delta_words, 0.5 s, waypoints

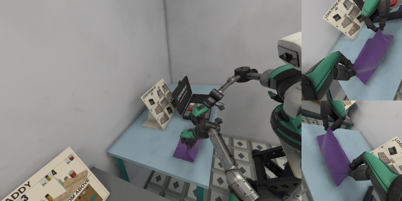R 222 574 730, -6 100 4, -100 -6 -7, 0, tips 15 40 125, 24 50 125, 6 50 127, -10 43 56, -22 42 51. L 131 572 560, -7 100 3, 56 6 -83, 0, tips 15 -39 125, 24 -50 125, 6 -49 125, -10 -43 56, -22 -41 51. Base. Camera 669, -6 44 90, 99 15 0

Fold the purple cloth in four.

R left 58 down 40 away 29 tipnear 4 tipright 6t501516494i498494497m500492496r500500500l500500500 L left 57 down 40 away 27 tipnear 3 tipright 6t502485495i498507497m500507497r500500500l501500500 B500500500
